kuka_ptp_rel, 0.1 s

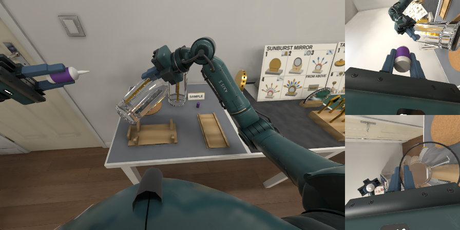R joints 54 17 -32 103 -112 76 61, 520 23 251, 34 80 -49, 11 -55 -82, 8. L joints 110 84 -110 111 3 47 159, 437 221 317, 28 -96 0, 33 10 -94, 31. Torso joints 334. Base. Head -8 45. Camera 110 -11 464, 70 -10 -71, -14 -99 0

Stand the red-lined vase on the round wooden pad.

R: PTP_REL {A1 2.30, A2 -0.88, A3 -1.30, A4 -2.32, A5 0.11, A6 1.07, A7 -2.30}
R: GRIP(0.0)
L: GRIP(20.9)
